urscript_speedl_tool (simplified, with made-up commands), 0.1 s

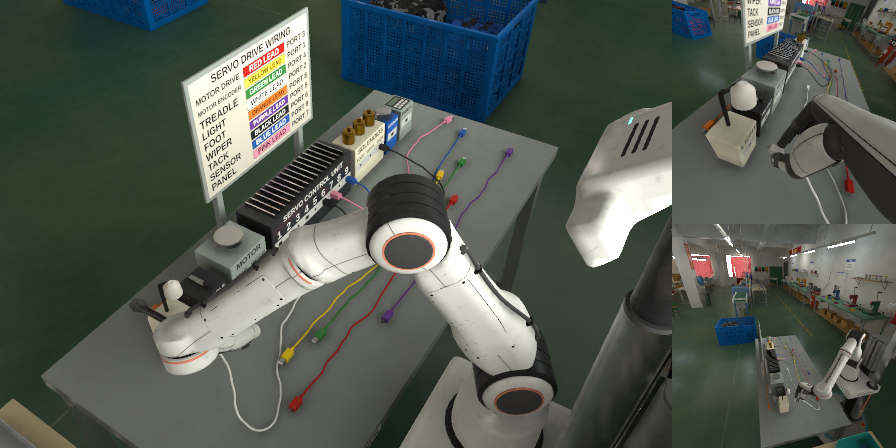R -266 996 745, -32 92 21, 55 0 84, 3, tips 23 49 177, 23 81 179, 9 64 89, -14 61 79, -31 59 72. Base. Camera 1095, -1 67 74, 100 1 0

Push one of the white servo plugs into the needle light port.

speedl(in_tool([0.040, 0.008, 0.086, 0.07, -0.30, 0.02]), a=5)
rq_move(255)
set_thumb([0.000, 0.000, 0.000])
set_index([0.000, 0.000, 0.000])
set_middle([0.000, 0.000, 0.000])
set_ring([0.000, 0.000, 0.000])
set_little([0.000, 0.000, 0.000])
set_base([0.000, 0.000, 0.00])
